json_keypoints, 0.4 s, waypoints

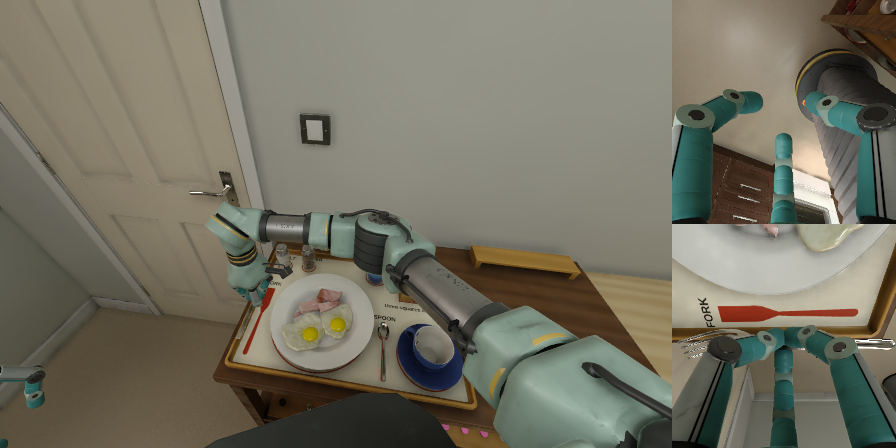R 523 67 92, 0 -1 -100, -57 82 0, 3, tips 0 -7 146, 6 3 146, -13 7 146. L 337 415 187, 0 0 -100, 61 -79 0, 44, tips 0 30 147, 26 -15 147, -26 -15 147. Base. Head -15 40. Camera 108 -18 651, 74 -21 -64, -27 -96 0
{"right": {"points": [523.8, 68.2, 212.3, 529.9, 57.8, 92.4, 516.7, 76.7, 92.3], "thumb": [0.0, -6.6, 145.6], "index": [6.3, 3.4, 145.7], "middle": [-13.0, 7.0, 146.2]}, "left": {"points": [336.8, 415.5, 307.3, 356.7, 389.9, 187.4, 317.8, 440.4, 187.1], "thumb": [0.0, 29.8, 146.6], "index": [25.7, -14.9, 146.5], "middle": [-26.0, -15.3, 146.7]}, "base": [0.0, 0.0, 0.000], "head": [-0.270, 0.698]}

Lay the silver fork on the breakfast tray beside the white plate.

{"right": {"points": [524.2, 67.1, 197.9, 529.5, 58.2, 78.0, 518.1, 74.6, 77.9], "thumb": [0.0, -0.1, 142.3], "index": [-3.5, -1.8, 140.2], "middle": [-2.5, 1.1, 141.0]}, "left": {"points": [336.4, 413.1, 308.1, 356.4, 387.9, 188.2, 317.5, 438.4, 188.0], "thumb": [0.0, 29.4, 146.3], "index": [25.5, -15.2, 146.6], "middle": [-26.3, -15.4, 146.8]}, "base": [0.1, 0.3, 0.000], "head": [-0.270, 0.696]}
